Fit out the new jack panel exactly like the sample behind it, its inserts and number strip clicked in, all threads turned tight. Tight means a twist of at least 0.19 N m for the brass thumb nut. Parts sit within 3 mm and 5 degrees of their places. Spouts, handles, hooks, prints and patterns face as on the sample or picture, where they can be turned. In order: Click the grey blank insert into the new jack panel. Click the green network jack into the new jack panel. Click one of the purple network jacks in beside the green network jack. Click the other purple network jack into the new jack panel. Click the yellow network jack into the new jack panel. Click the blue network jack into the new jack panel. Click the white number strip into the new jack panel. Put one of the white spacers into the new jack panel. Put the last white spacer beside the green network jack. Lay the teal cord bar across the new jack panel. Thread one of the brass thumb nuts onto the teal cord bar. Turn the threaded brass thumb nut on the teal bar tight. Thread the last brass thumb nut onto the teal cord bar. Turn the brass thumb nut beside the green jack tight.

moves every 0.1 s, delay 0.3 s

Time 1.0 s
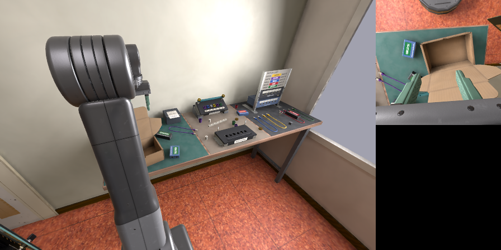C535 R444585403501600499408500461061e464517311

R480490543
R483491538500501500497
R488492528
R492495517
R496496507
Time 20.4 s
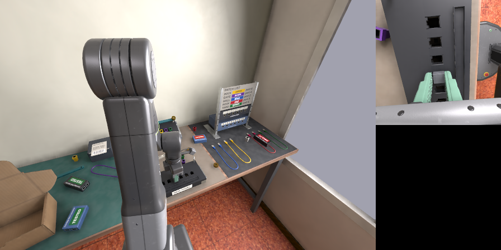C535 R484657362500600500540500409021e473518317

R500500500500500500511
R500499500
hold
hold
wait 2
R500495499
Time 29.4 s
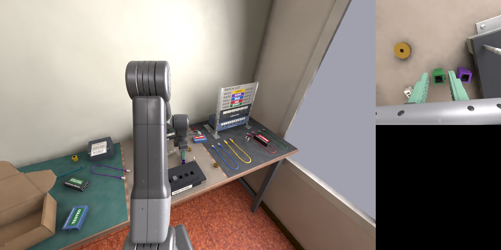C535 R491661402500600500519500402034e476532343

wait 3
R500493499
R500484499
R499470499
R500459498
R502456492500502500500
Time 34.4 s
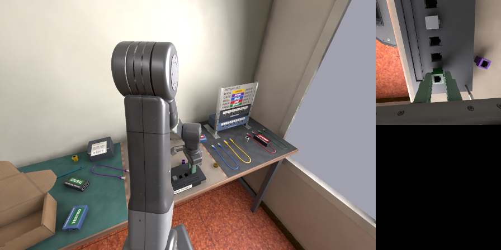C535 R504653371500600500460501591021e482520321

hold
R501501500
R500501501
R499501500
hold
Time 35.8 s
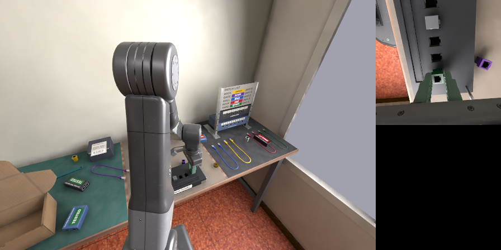C535 R504654371500600500460500591021e482520322

R500509499
R500509499
R500508499
R500506499
hold
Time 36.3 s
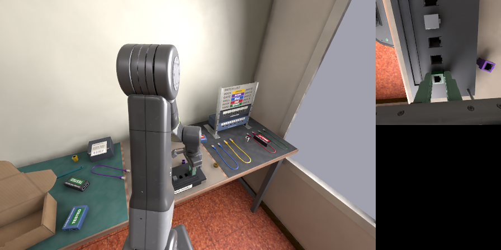C535 R504657371500600500460500591021e482521324

hold
R500503499
R500501499500500500511
R500500499
hold
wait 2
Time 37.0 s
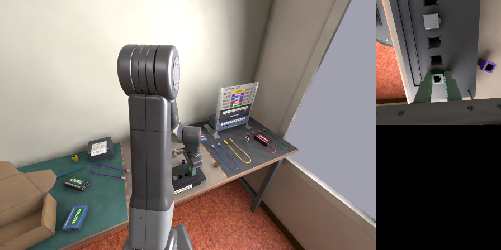C535 R504657371500600500459500591021e482521325

hold
hold
hold
R499499500
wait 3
R499494499
R499487499
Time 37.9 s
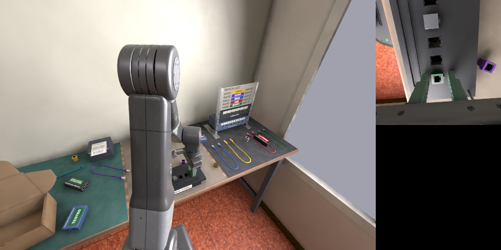C535 R504657371500600500460500591032e482522325

R499477499
R499469501500499500500
R496469508500492500500
R492475515500483500503
R490486519500475500500
R491494519500469500500
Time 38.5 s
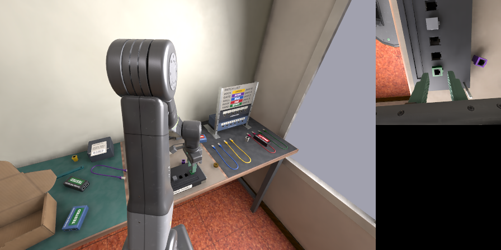C535 R504648371500600500459500591032e481518317

R491498519500466500500
R491500519500465500500
R490500519500465500500
R490500519500466500500
R489500521501467500500
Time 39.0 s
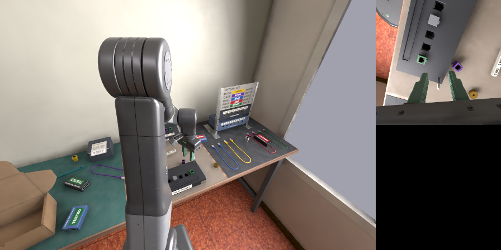C535 R499641381500600500421500561035e479518317

R489501521501470500503
R493506514500482500500
R497509505
R499506500
hold
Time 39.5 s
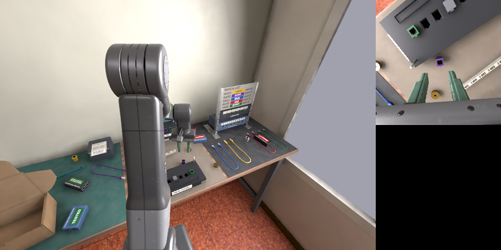C535 R494641393500600500400500502035e477521325

hold
hold
hold
R500505498500500500497
R500512496500500500494
R500520495500501500500
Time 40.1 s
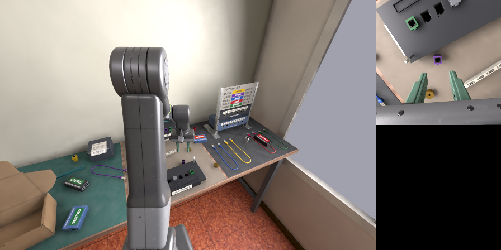C535 R493644394500600500400500497038e477523328

R500525494500502500492
R500525495
R500522496501501500500
R500517497
R500512498
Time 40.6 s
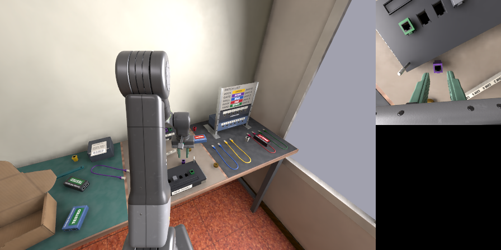C535 R493654392500600500400500499030e477525332

hold
R500501499
R500499499500500500470
hold
hold
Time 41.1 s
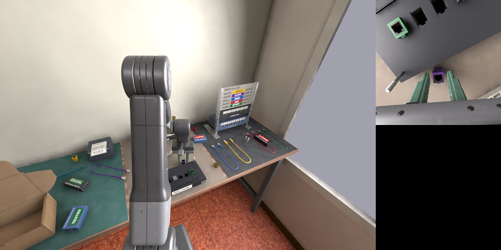C535 R493661392500600500400500500030e477528337

hold
R499500499
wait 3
R500496501
R500493505
R500495511
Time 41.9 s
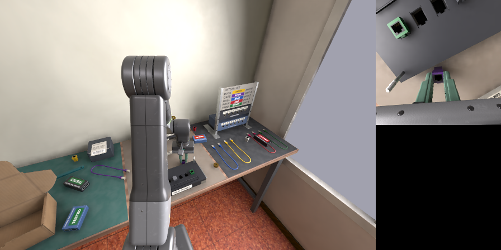C535 R493661392500600500400500500017e477528338

R500499515
R500503512
R499504505500500500520
R499503500
hold
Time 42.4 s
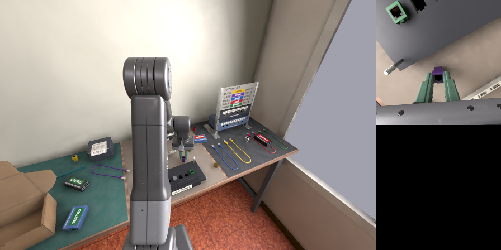C535 R493659397500600500400500500017e477529339

hold
R500499499
hold
hold
hold
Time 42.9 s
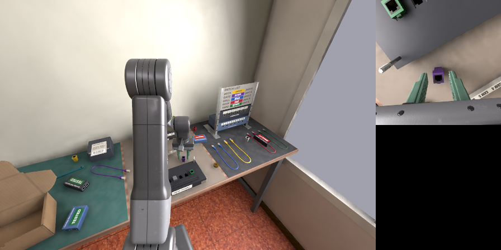C535 R493661398500600500400500500037e477531341

hold
R500494499
R500489499500502500500
R500488498500509500500
R500490498500518500500
R499493499500527500500
R499496499500532500500
R500498499500534500500
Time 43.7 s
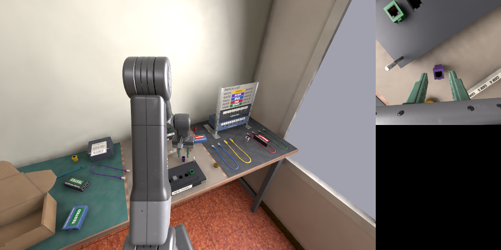C535 R493657398500600500400500509037e477529339

R500498499500535500500
R500498498500535500500
R500498498500535500500
R500498498500535500500
R499498499500534500500
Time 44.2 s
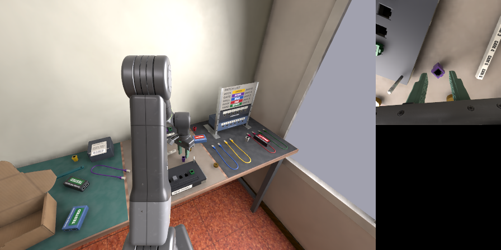C535 R493655398500600500425500566037e477528337

R499497499500533499500
R500497499500531499500
R500498498501524500500
R500498498501515500500
R500499498500507500500
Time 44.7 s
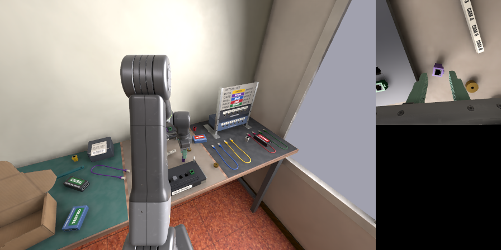C535 R493654398500600499480501598037e477528337

R499499499
hold
R500499499500500500500
hold
hold
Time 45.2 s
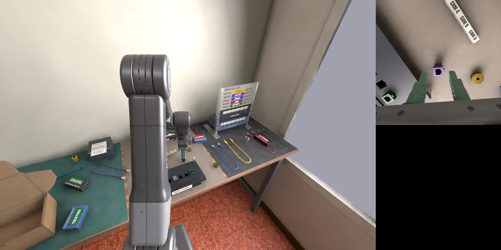C535 R493654397500600500500500600037e477528336

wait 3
R500503498
R500506499
R499510499500499500500
R499513499
R499512499
R500508499
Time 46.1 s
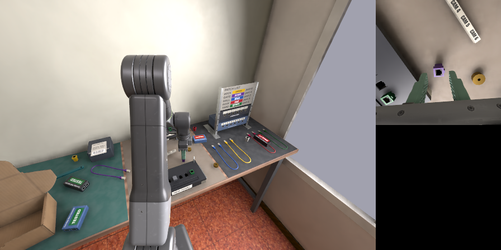C535 R493655397500600500500500600037e477528337

hold
R500500499
R500499499501500500463
hold
R499499499500500500500
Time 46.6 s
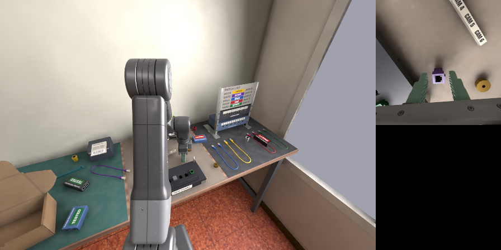C535 R493661397500600499499501600037e477531341

hold
hold
hold
R500493499
R500484499
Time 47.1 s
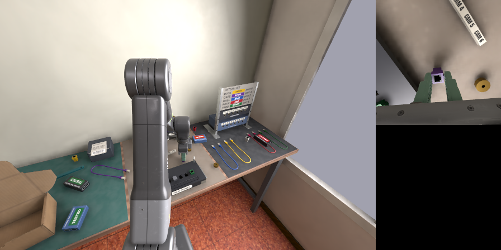C535 R493661397500600500499500600021e477530341

R500470498
R500459497
R501453487500498500500
R503455476500494500500
R506469460500485500500
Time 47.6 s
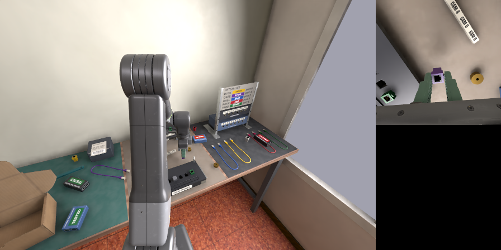C535 R493651397500600500499500600021e477527336

R508487449499477500500
R508502447499476500500
R506513453500480500500
R503525470500489500500
R501534488
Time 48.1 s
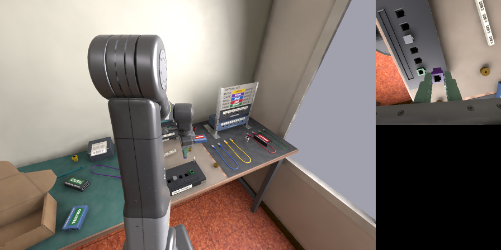C535 R496636379500600500473500596021e478517313

R500530498
R500519500
R500508499
hold
hold
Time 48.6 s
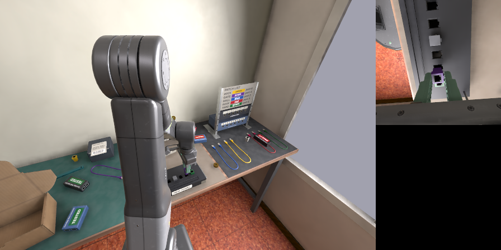C535 R498649368500600500460500592021e479517314

hold
hold
hold
R499500500
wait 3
R500501499
R500503500
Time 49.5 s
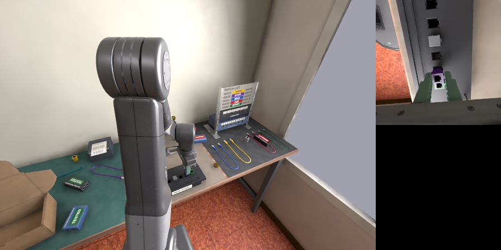C535 R498651368500600500460500592021e479518316

R500505500
R499504500
R500502500
R500501500
R499502500
R498502500
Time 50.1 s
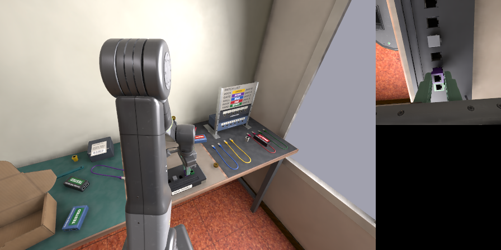C535 R498653368500600500460500592021e479519318

R498502498
R499502498
R501502498
hold
R501501500
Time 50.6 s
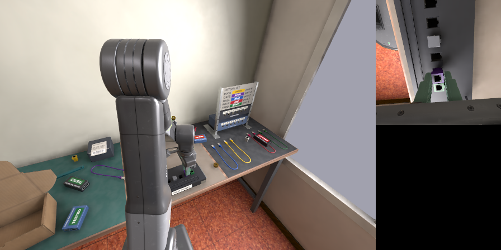C535 R497653368500600500460500592021e478519318

R500501501
hold
R499500499
hold
hold
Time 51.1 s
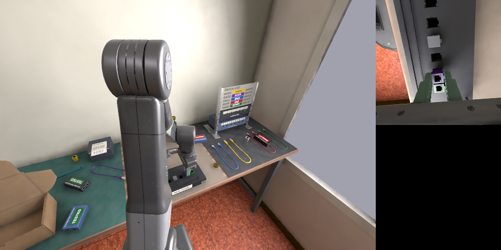C535 R498654368499600500460500592021e479519319

hold
hold
R500503499
R500506499
R500508499
R499508499
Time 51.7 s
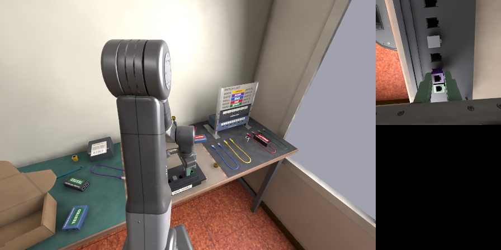C535 R498654368500600500460500592021e479519319

R499509500
R499509499
R499507499
hold
hold
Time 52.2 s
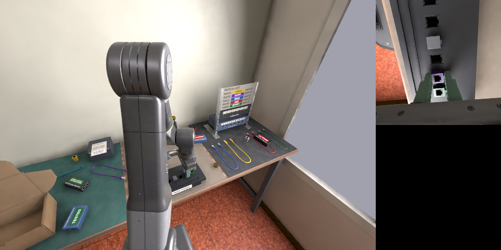C535 R498657368500600500460500592021e479520322

R499502499
R499500499500499500511
hold
R499499499500500500500
hold
R500499500
hold
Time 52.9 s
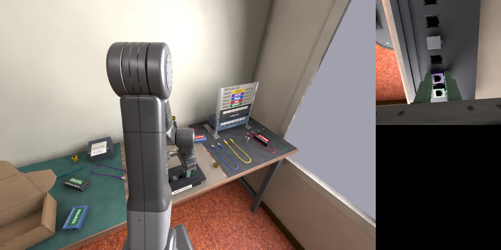C535 R497657368500600500459500591031e479520322

hold
hold
R500494499
R499486499
R498474500
R495465502500499500500
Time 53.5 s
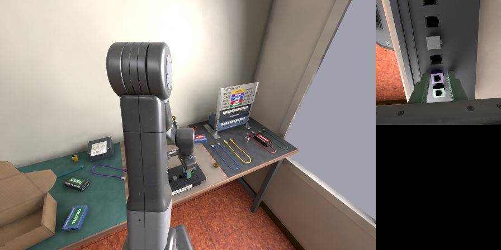C535 R498657368500600500459500591032e479520322

R482468511500494500500
R466478521500488500500
R457489527500483500500
R454497528500479500503
R454500529500476500500
